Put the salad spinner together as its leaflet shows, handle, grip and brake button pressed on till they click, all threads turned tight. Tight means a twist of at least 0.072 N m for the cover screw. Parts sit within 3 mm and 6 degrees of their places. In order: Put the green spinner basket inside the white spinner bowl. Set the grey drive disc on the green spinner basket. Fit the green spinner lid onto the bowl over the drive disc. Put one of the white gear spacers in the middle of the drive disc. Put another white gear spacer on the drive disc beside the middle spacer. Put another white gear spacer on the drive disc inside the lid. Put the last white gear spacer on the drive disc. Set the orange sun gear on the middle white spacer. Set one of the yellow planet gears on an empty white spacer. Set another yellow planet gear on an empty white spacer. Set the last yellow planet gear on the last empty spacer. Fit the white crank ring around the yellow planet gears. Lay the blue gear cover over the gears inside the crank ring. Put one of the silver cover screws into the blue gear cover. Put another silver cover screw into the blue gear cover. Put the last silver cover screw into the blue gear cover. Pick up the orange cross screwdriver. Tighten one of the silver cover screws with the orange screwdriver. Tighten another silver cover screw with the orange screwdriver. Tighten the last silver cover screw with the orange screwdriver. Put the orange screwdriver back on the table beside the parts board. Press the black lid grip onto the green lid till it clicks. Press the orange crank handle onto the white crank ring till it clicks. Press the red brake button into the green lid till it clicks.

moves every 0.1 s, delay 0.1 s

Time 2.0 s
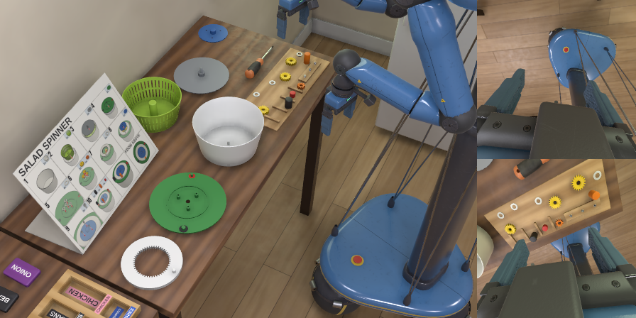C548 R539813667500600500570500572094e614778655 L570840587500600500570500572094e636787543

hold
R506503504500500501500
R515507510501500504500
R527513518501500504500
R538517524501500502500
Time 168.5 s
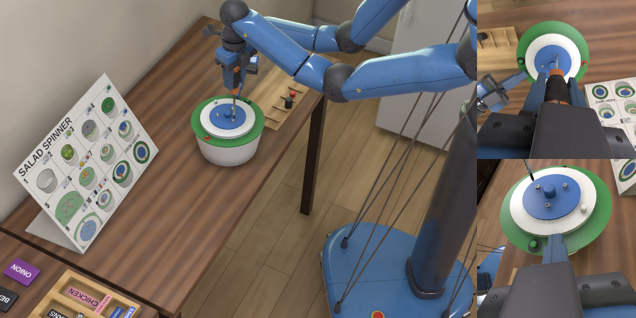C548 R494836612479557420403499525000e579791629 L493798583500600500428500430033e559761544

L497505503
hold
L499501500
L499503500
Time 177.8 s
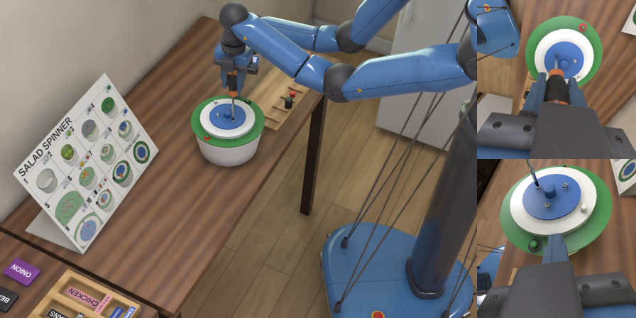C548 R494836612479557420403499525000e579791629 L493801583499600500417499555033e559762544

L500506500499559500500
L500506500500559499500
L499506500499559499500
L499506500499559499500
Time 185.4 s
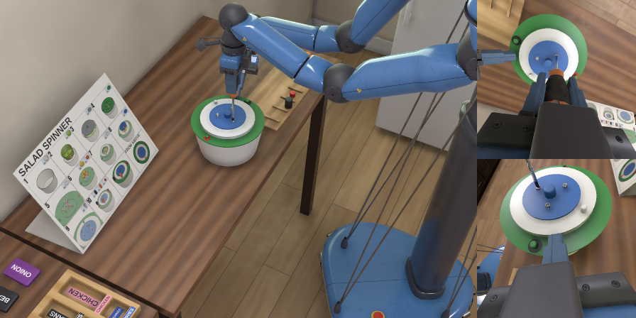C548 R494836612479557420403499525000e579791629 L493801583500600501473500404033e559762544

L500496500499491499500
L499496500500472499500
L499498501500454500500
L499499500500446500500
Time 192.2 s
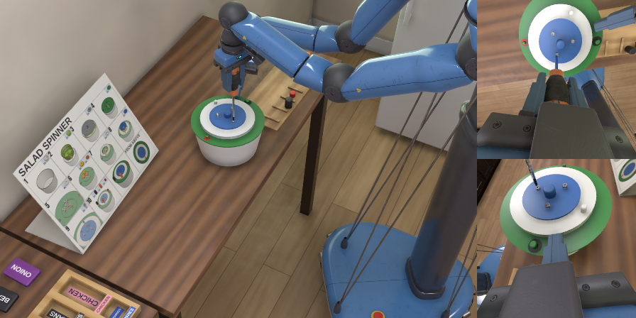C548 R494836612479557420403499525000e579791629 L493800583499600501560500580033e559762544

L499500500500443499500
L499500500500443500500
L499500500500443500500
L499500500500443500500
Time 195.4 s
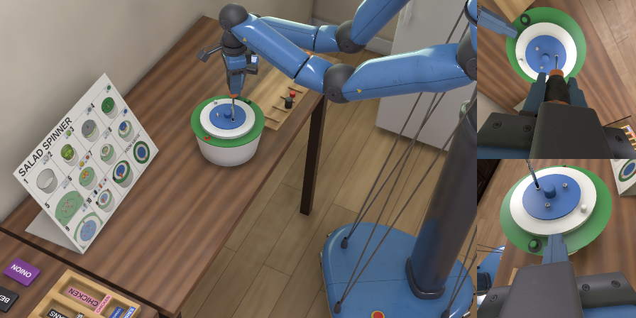C548 R494836612479557420403499525000e579791629 L493801584500600501503501400033e559762544

L499503500499535500500
hold
hold
L499503499500501499500
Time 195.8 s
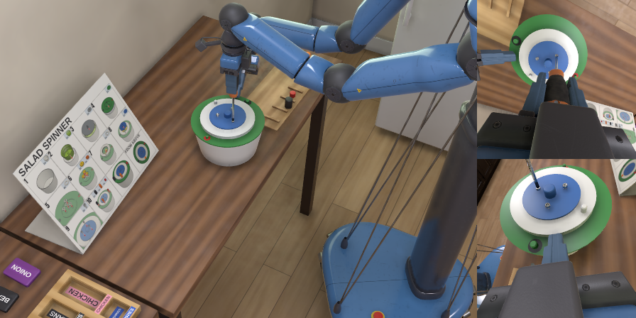C548 R494836612479557420403499525000e579791629 L493801584500600500473500404033e559762544

hold
hold
L499499500499498500500
L499496500499491500500
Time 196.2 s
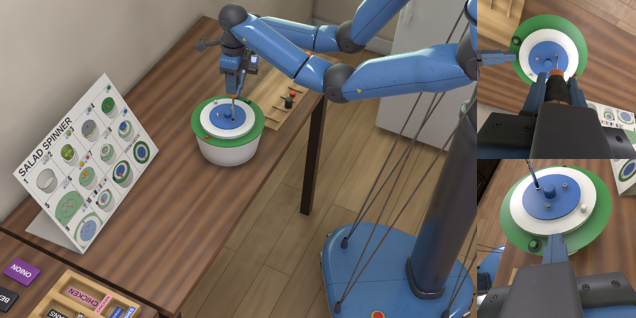C548 R494836612479557420403499525000e579791629 L493801583500600500474501403033e559762544

L499495500499472500500
L499498501500454500500
L499500501501446500500
L499500500500443499500
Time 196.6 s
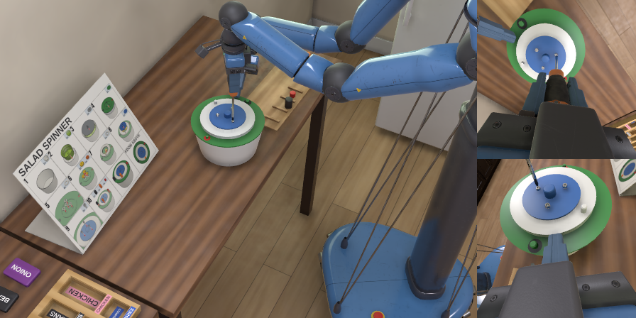C548 R494836612479557420403499525000e579791629 L493800583500600500533500406033e559762544

L499500500500443499500
L499500501500443500500
L499501501500443500500
L499500501500443500500
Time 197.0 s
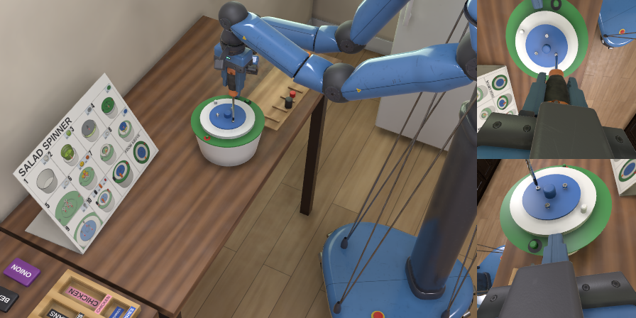C548 R494836612479557420403499525000e579791629 L493800583500600500589500455033e559761544

L499500500500443500500
L499500500500443499500
L499500500500443499500
L499500500500443500500
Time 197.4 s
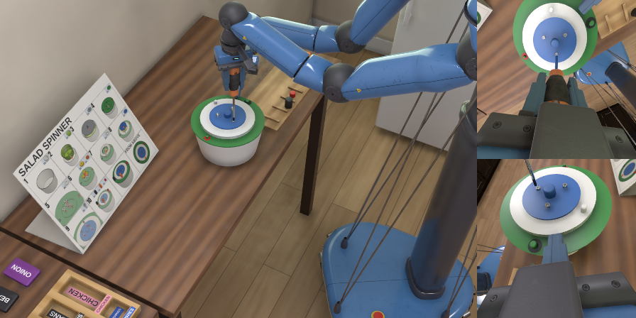C548 R494836612479557420403499525000e579791629 L493800583500600500592500538033e559762544

L499501500500444500500
L499501501500444500500
L499500500500443500500
L499500500500443500500
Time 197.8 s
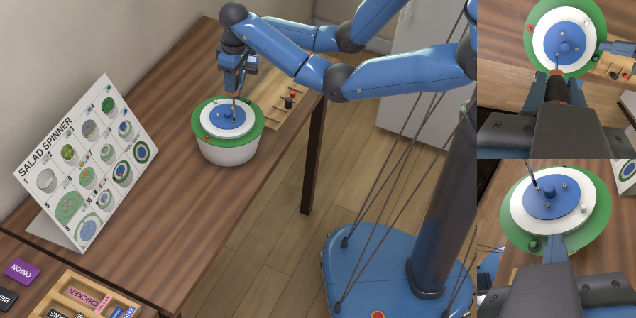C548 R494836612479557420403499525000e579791629 L493800583500600500521500598033e559762544

L499500500500443500500
L499500500500443500500
L499500500501443500500
L499500500501443500500
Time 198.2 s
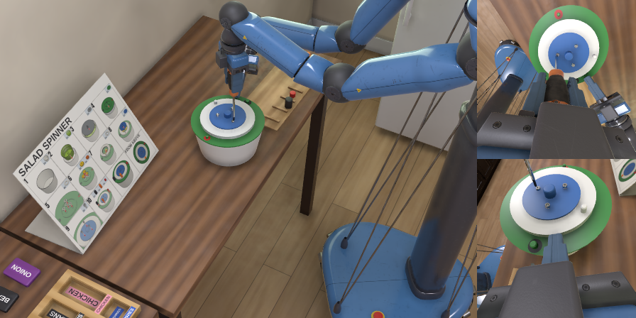C548 R494836612479557420403499525000e579791629 L493800583500600500448500585033e559762544

L499500500500443500500
L499501501500447499500
L499504501500468500500
L499507500500493500500
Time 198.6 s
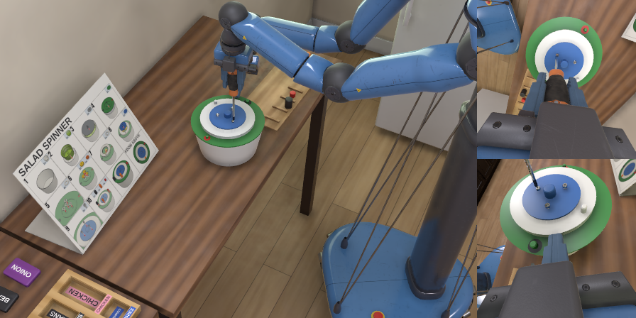C548 R494836612479557420403499525000e579791629 L493801583500600500402500521033e559762544

L499506500500522500500
L499503500500546500500
L499503500500556500500
L499503501499558499500
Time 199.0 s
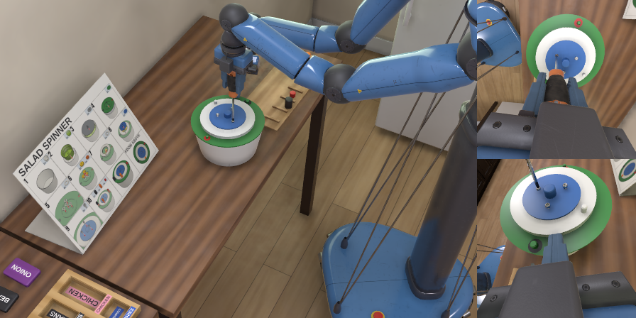C548 R494836612479557420403499525000e579791629 L493802583499600500427499568033e559762543

L499503501499559499500
L500504500500559499500
L500504500500559500500
L500504500499560500500
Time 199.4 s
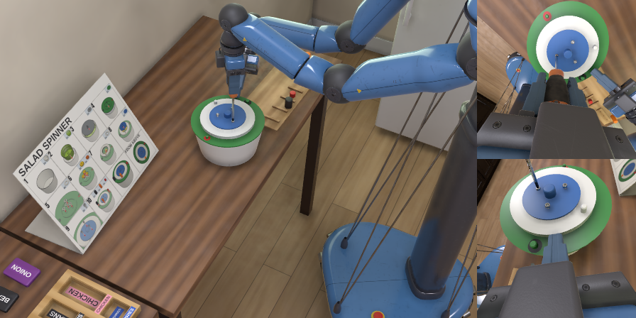C548 R494836612479557420403499525000e579791629 L493802583499600501504499600033e559762543

L500504501499560499500
L500504500499561499500
L500504500499561499500
L501504500499561499500
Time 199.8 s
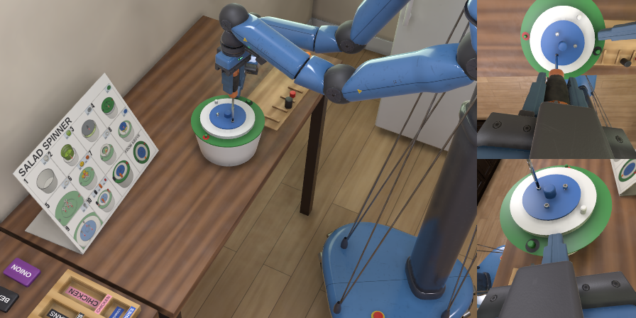C548 R494836612479557420403499525000e579791629 L492802583498600501579501561033e559762543

L502504501499561498500
L502503502500562498500
L502503503501561497500
L503503503501561497500
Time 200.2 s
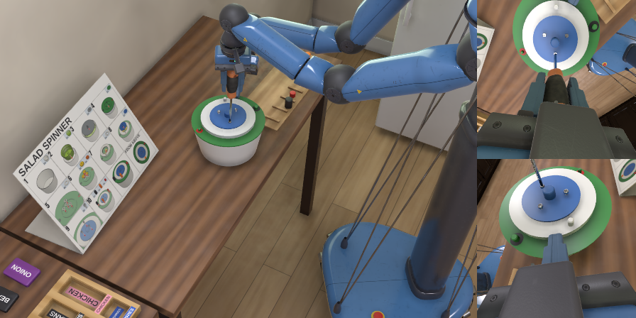C548 R494836612479557420403499525000e579791629 L492802583498600499598502479033e560762544

L503503503501561497500
L503503502500562497500
L503503501499562497500
L503503500499562497500
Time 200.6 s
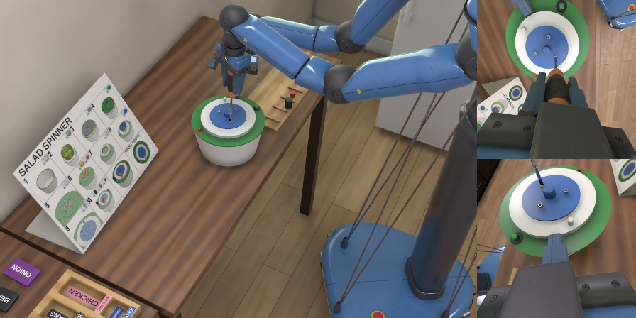C548 R494836612479557420403499525000e579791629 L492802583498600500548501412033e560762544

L503503501499562497500
L502503500499558497500
L502502501499538497500
L501502501500516498500
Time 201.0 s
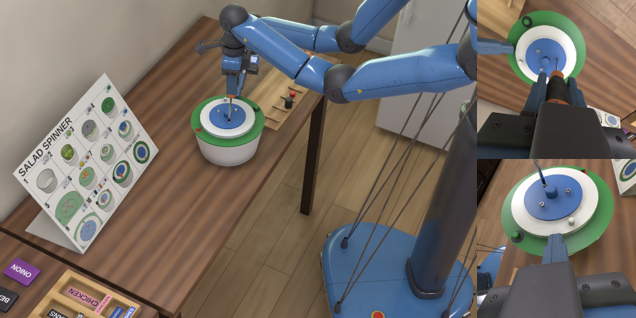C548 R494836612480557420403500524000e579791629 L492802583499600500478500402030e559762544

hold
hold
L497502500500500498500
L493503499500496498500
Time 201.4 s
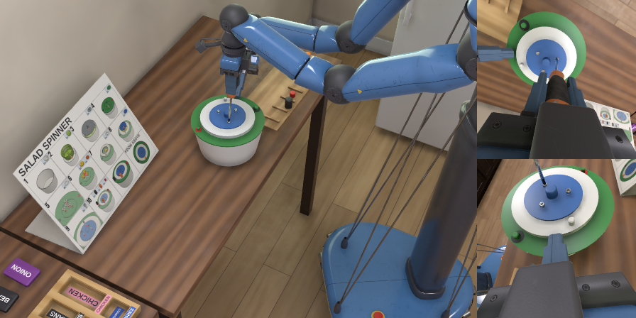C548 R494836612480557420403500524000e579791629 L492802583499600500477500403030e559762544

L490503500
L489503501500499500500
hold
hold
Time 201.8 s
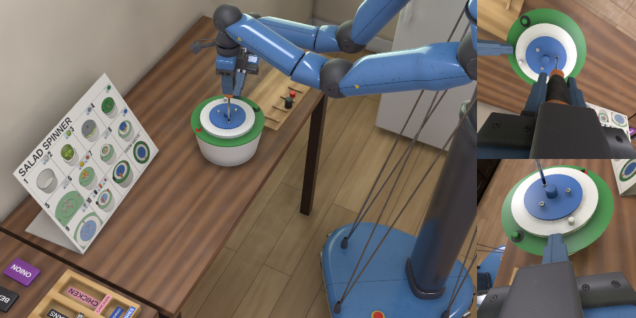C548 R494836612480557420403500525000e579791629 L490802583502600500480500402030e556758544

L498503500
L499503500
L499503500
hold
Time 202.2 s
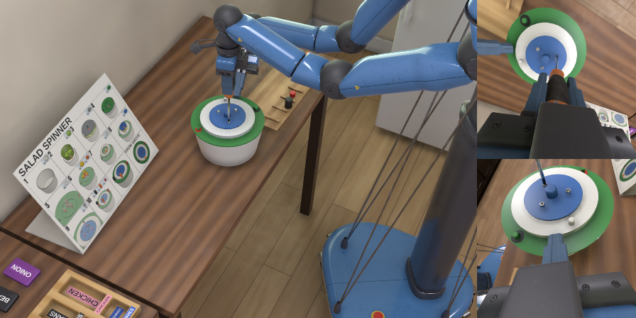C548 R494836612480557420403500525000e579791629 L490802583501600500480501402030e557759544

hold
L498498500
L498493500
L498492500
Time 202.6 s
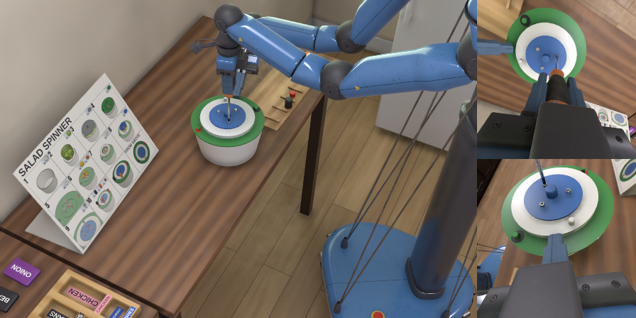C548 R494836612480557420403500524000e579791629 L490800583500600500480500402030e557759544

L499494501500497500500
L499496502500484500500
L500496503500469500500
L500496504500456499500
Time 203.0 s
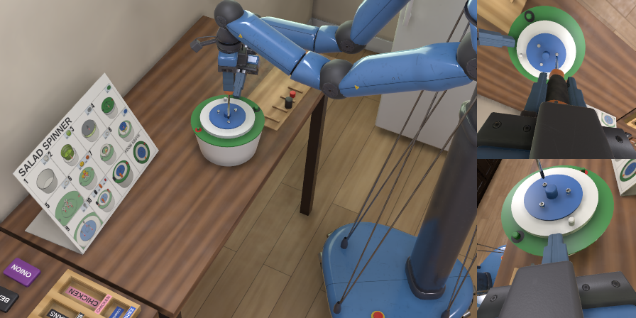C548 R494836612480557420403500524000e579791629 L490798583500600500504500400030e557759544

L500497504500448499500
L500498504500445500500
L501499504500444500500
L501499504500444499500
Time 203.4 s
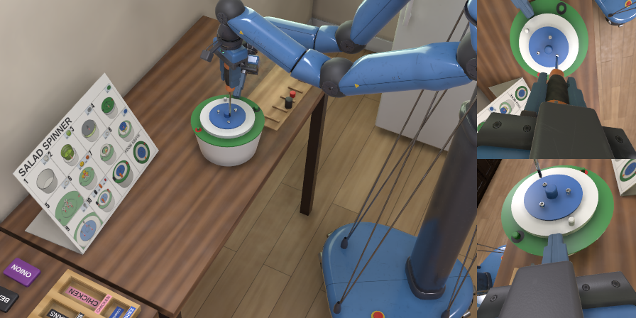C548 R494836612480557420403500524000e579791629 L491797585500600500568500427030e557758545

L501499504500444499500
L500499505500444499500
L500500505500444500500
L500499504500444500500
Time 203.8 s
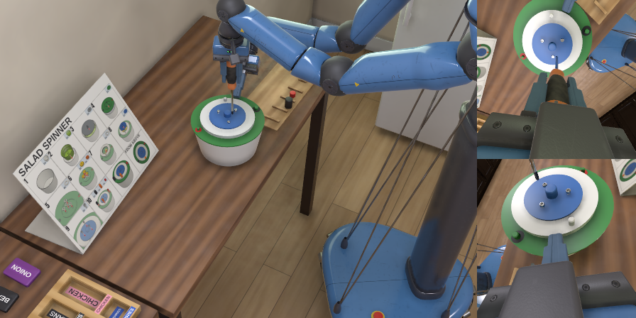C548 R494836612480557420403500524000e579791629 L492796587500600500599500514030e557758546

L501500504500444499500
L501500504500444499500
L501500504500444499500
L500500504500444500500
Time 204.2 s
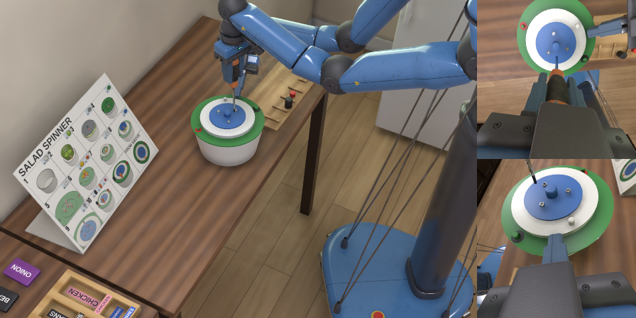C548 R494836612480557420403500524000e579791629 L493796588500600500555499584030e558757547

L500500504499444500500
L500500504500444499500
L501500505500444499500
L501500504500444500500
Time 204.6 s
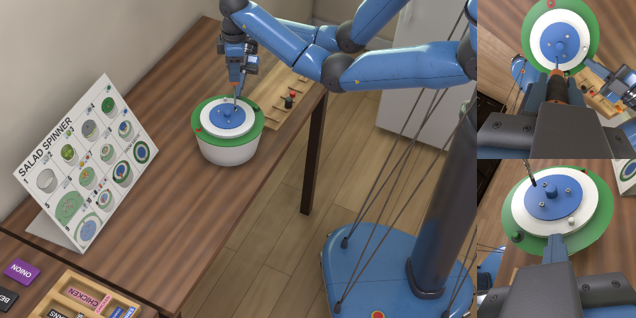C548 R494836612480557420403500524000e579791629 L493796589501600500484500599030e558757547

L501500504500444500500
L501501504500444499500
L500501505500443499500
L500501505499444500500
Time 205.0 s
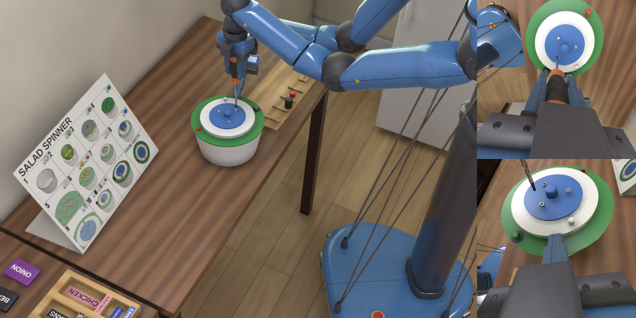C548 R494836612480557420403500524000e579791629 L495796591501600501410501543030e558757548

L501501504499444500500
L501501504500444500500
L500501504500447500500
L500502503500456499500
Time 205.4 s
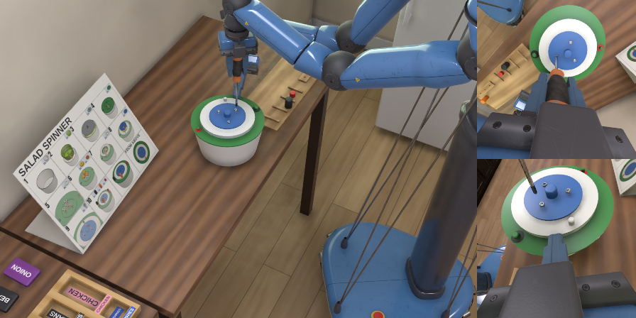C548 R494836612480557420403500524000e579791629 L495796593500600500407500462030e559757549

L500503502500466499500
L499503501500481500500
hold
hold
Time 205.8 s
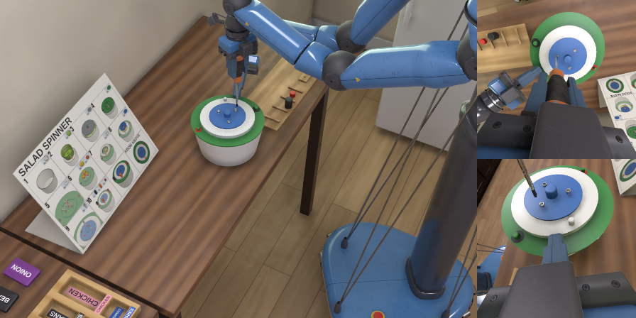C548 R494836612480557420403500524000e579791629 L496797593501600500424501435030e559757549

hold
L497503503
L495506504500500499500
L496505503
hold
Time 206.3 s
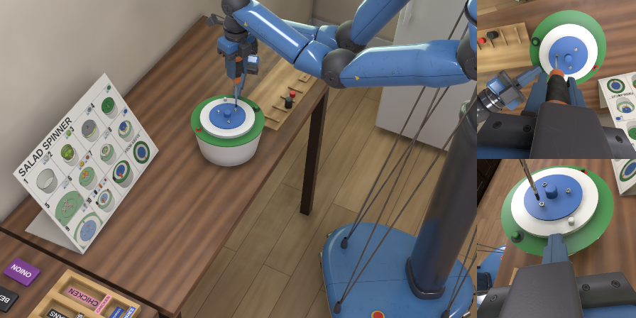C548 R494836612480557420403500524000e579791629 L495798594502600500424501435030e558755550

L498502501
L498504501
L498507500
L499509500500504500500
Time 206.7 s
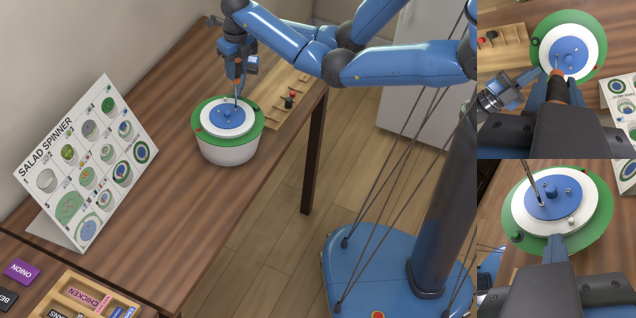C548 R494836612480557420403500524000e579791629 L495800595501600501424501435030e558755550

L499507500500524500500
L498503500500546500500
L498503500500557500500
L498503501499559500500
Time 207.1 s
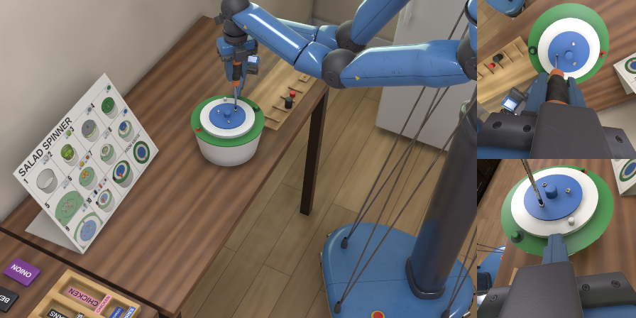C548 R494836612480557420403500525000e579791629 L494801594501600500401501488030e558756550

L498503501499559500500
L499503500500559500500
L499503500500559499500
L498503500499558499500
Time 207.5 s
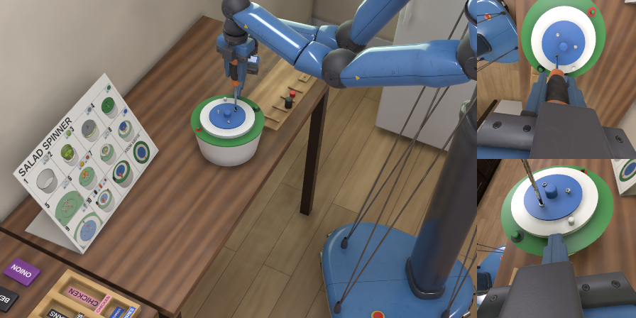C548 R494836612480557420403500525000e579791629 L494801595500600499428500569030e559756550

L499503501499559499500
L499503500499559500500
L499503500500559500500
L499503500499558499500
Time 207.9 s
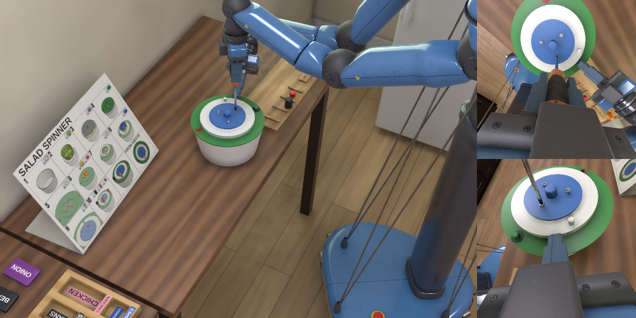C548 R494836612480557420403499525000e579791629 L494801595499600500508500600030e559756550

L499503501499558500500
L499503500499559500500
L499503500499559500500
L499503500499559500500
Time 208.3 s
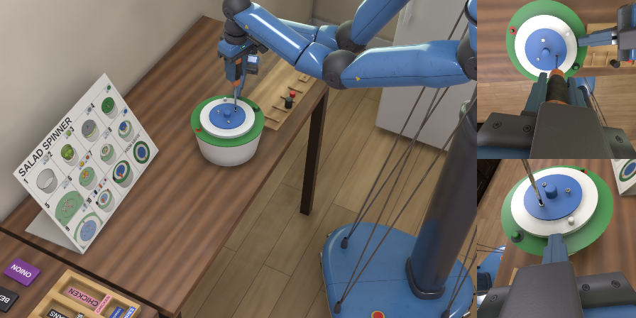C548 R494836612479557420403499525000e579791629 L494801595499600501582501557030e559756550

L499503500499559500500
L499503500499559500500
L499503500500559500500
L500503500500558500500
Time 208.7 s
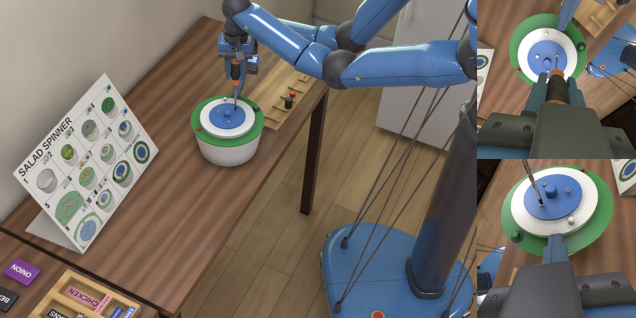C548 R494836612479557420403499525000e579791629 L494801595500600501596501472030e559756550

L500503500500558500500
L499503500500559500500
L499503500500559500500
L499503499500559500500
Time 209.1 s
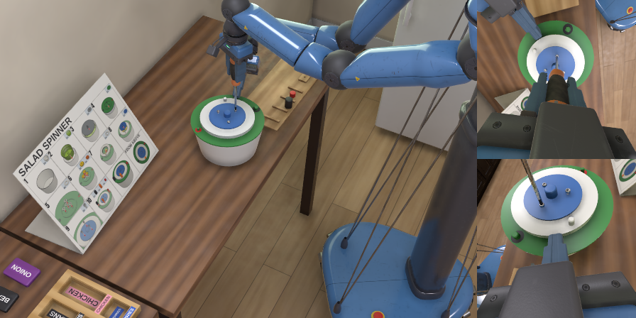C548 R494836612479557420403499525000e579791629 L495801595501600501539501408030e559756550

L499503499500559500500
L499503500500555500500
L499503500500534500500
L499503500500512500500
